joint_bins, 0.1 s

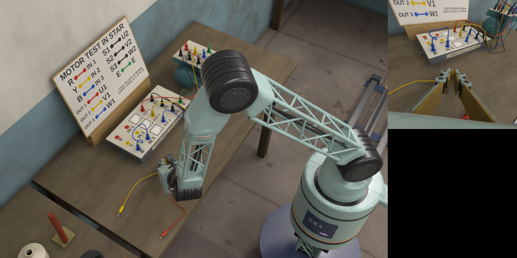R joints 44 42 130 -90 49 -11, 290 -612 845, -46 -61 -65, -80 60 0, 10. Torso joints 41. Base. Camera 1029 17 2281, -51 -35 -78, -55 83 -1

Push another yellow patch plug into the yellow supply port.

132 119 124 145 120 106 0 128 128 128 128
